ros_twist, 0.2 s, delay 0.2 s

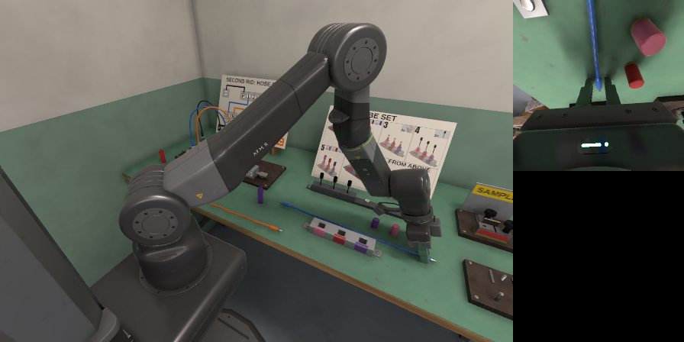R 438 -531 15, -2 -41 -91, 100 -4 0, 21. Base. Camera -140 -344 562, 72 43 -54, 50 -87 -2

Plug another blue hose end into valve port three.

twist: {linear: {x: 0.000, y: 0.004, z: 0.044}, angular: {x: 0.00, y: 0.00, z: 0.00}}
gripper: {position: 0.000}
cmd_vel: {linear: {x: 0.000, y: 0.000}, angular: {z: 0.00}}
